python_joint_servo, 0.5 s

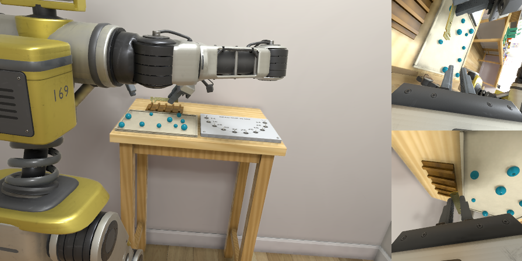R joints 91 59 -99 103 -74 46 -74, 497 -170 65, 28 56 -78, -87 -20 -45, 16. L joints 84 16 -87 65 -46 84 -15, 438 -37 94, -51 -56 -65, -65 -25 72, 17. Torso joints 370. Base. Camera -505 -369 358, 92 9 -38, 13 -99 9
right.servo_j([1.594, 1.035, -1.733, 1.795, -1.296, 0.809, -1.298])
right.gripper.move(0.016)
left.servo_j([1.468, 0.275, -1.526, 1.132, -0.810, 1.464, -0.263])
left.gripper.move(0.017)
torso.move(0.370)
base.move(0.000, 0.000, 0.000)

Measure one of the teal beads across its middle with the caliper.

right.servo_j([1.518, 1.245, -1.730, 2.081, -1.460, 0.552, -1.414])
right.gripper.move(0.010)
left.servo_j([1.450, 0.170, -1.532, 1.041, -0.824, 1.441, -0.266])
